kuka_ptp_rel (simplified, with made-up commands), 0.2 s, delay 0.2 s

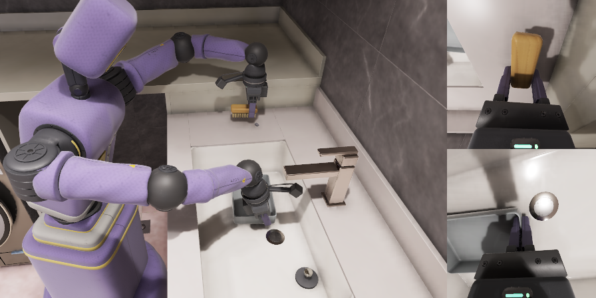R joints 103 -2 -114 54 85 -55 50, 532 40 593, 32 7 -94, 23 -97 0, 2. L joints 128 62 -108 78 100 -93 26, 443 332 740, -1 -1 -100, -19 98 -1, 32. Torso joints 89. Camera 522 -552 1300, -14 76 -63, 98 19 1

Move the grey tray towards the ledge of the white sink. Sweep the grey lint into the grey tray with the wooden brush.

R: PTP_REL {A1 -1.11, A2 -2.34, A3 0.61, A4 -3.28, A5 0.19, A6 -0.01, A7 -1.65}
R: GRIP(0.0)
L: PTP_REL {A1 -1.37, A2 -3.17, A3 0.41, A4 -6.71, A5 0.26, A6 -0.09, A7 -3.73}
L: GRIP(0.3)
